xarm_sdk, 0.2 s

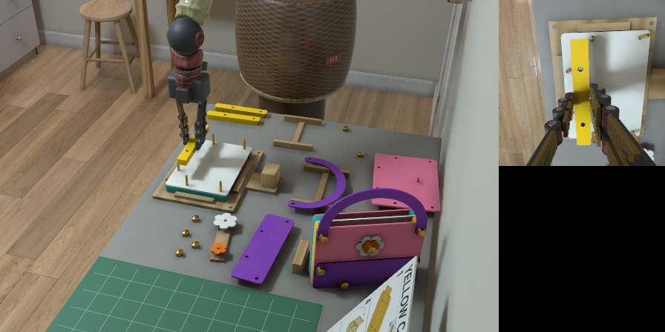R 355 -579 104, -1 2 -100, 76 65 1, 23. Base. Camera 1582 -1210 973, -69 45 -57, 55 84 0
arm.set_servo_cartesian([355.0, -578.9, 103.8, 179.5, -1.0, 130.7])
arm.set_gripper_position(151)
base.move(0.0, 0.0, 0.0)

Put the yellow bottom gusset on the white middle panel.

arm.set_servo_cartesian([346.4, -594.7, 99.8, 179.5, -0.4, 130.2])
arm.set_gripper_position(142)
base.move(0.2, 0.0, 0.0)
